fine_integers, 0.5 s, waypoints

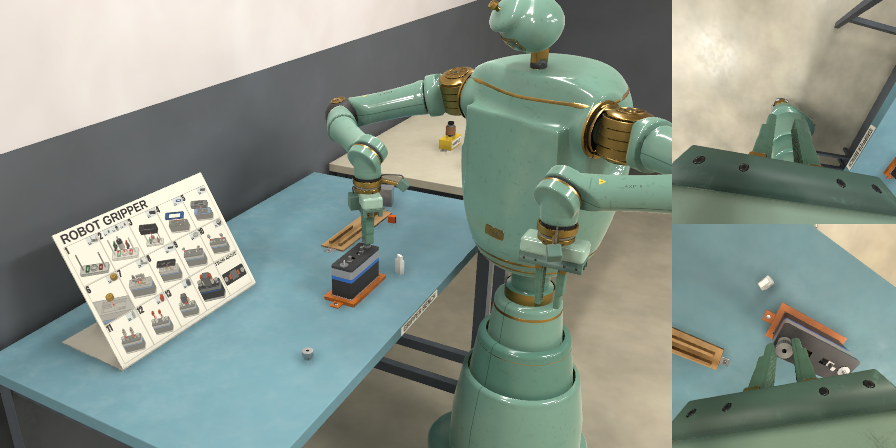R 382 -189 117, -1 -1 -100, 39 92 -1, 23. L 363 340 187, 1 0 -100, 41 -91 0, 23. Base. Camera 1299 1056 845, -50 -76 -41, -83 56 -2
38183,-18876,11690,-6300,-30730,147,2259,36346,34018,18674,30705,6543,100,2276,0,0,0

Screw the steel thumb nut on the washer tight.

38468,-18973,11623,-12549,-28874,153,3268,36431,34014,18654,30714,6544,83,2276,2,-7,-1
